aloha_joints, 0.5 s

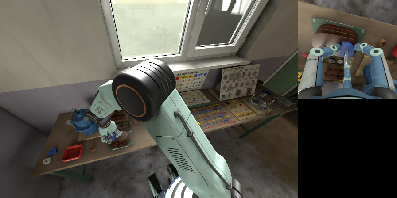R joints -32 29 102 -8 41 -22, 400 267 806, -1 1 -100, 51 86 0, 37, tips 0 -27 146, 24 14 147, -21 12 146. Torso joints 177. Base. Head -26 46. Camera 51 175 1428, 63 -30 -72, -44 -90 0
[-0.556, 0.499, 1.774, -0.135, 0.713, -0.388, 0.26, 0.000, -0.027, 0.146, 0.024, 0.014, 0.147, -0.021, 0.012, 0.146, 0.177, 0.000, 0.000, 0.000, -0.451, 0.800]

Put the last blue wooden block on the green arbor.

[-0.558, 0.478, 1.772, -0.133, 0.736, -0.394, 0.30, 0.000, -0.030, 0.146, 0.027, 0.015, 0.147, -0.023, 0.013, 0.146, 0.177, 0.000, 0.000, 0.000, -0.451, 0.800]
